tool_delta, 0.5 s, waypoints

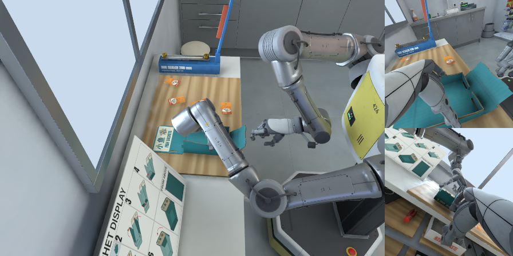R 242 890 676, -47 88 6, -88 -47 10, 27, tips 15 21 122, 16 81 124, 6 47 81, -11 44 72. L 63 866 701, 39 92 -5, -9 -2 -100, 84, tips 7 21 129, 15 -112 134, 7 -47 81, -11 -43 71. Base. Camera 932, -2 76 65, 100 3 0

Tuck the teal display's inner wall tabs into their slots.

R500524500500500500492t502507500i501495500m500500499r500500500 L500500500500500500482t504469508i501517504m500500500r500500501 B500500500
